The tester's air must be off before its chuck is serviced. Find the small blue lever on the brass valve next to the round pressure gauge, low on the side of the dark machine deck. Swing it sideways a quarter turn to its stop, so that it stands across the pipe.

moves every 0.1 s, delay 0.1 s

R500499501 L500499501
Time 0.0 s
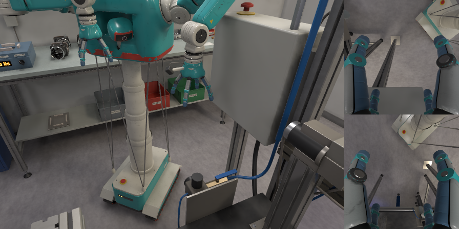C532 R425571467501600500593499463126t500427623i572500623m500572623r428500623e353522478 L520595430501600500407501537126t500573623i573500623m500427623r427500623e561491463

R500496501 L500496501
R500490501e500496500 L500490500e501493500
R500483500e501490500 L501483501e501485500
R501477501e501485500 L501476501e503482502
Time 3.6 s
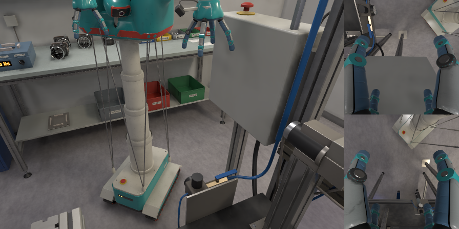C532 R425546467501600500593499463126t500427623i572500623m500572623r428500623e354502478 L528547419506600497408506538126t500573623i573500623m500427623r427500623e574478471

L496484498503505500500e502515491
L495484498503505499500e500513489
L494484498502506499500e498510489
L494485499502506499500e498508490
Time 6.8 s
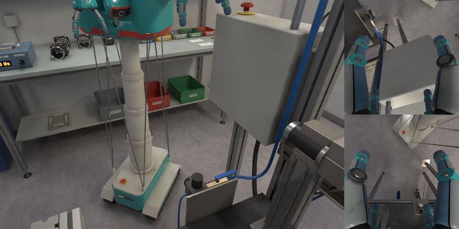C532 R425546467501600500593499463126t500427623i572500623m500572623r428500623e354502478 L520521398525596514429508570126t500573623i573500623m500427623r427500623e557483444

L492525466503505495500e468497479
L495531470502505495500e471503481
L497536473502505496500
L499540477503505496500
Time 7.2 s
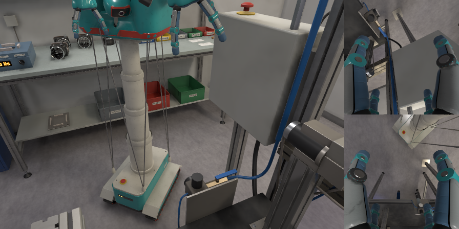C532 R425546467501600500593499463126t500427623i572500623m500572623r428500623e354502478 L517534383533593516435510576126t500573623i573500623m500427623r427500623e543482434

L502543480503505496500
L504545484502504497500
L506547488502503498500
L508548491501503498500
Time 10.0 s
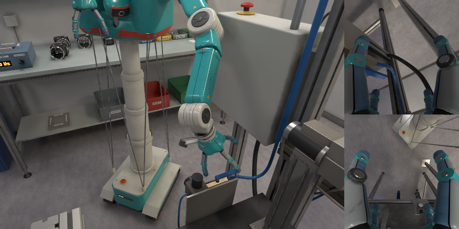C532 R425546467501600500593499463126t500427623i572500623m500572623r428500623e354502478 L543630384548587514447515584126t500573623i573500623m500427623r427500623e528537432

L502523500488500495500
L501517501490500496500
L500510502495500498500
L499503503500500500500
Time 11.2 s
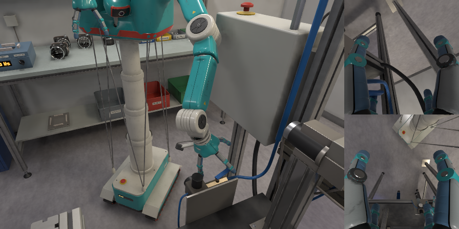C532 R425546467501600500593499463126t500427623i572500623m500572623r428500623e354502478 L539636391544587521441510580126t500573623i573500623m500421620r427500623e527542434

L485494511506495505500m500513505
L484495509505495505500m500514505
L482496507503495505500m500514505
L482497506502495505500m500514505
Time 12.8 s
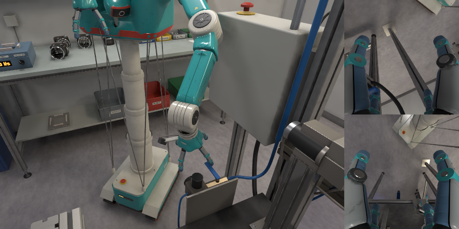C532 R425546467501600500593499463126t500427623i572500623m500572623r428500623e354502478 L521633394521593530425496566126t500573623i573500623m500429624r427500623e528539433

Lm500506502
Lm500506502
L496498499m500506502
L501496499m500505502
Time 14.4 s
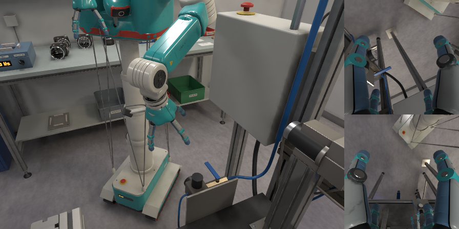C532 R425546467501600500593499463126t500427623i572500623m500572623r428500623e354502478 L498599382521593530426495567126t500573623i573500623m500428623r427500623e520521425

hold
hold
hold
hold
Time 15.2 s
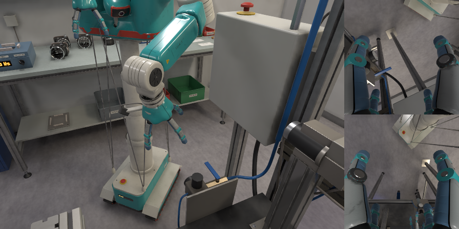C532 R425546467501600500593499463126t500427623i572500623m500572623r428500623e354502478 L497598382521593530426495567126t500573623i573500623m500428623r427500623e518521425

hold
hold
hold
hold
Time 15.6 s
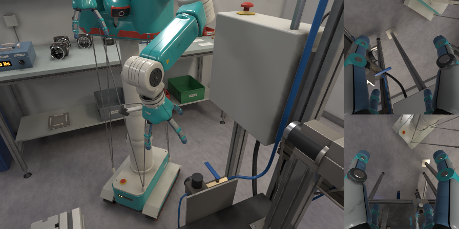C532 R425546467501600500593499463126t500427623i572500623m500572623r428500623e354502478 L497598382521593530426495567126t500573623i573500623m500428623r427500623e518521425

hold
hold
hold
hold
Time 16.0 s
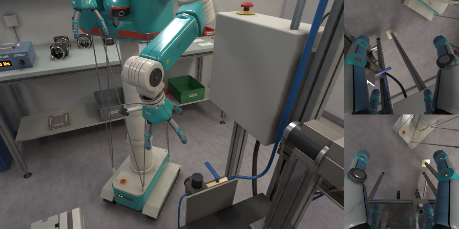C532 R425546467501600500593499463126t500427623i572500623m500572623r428500623e354502478 L497598382521593530426495567126t500573623i573500623m500428623r427500623e518521425

done
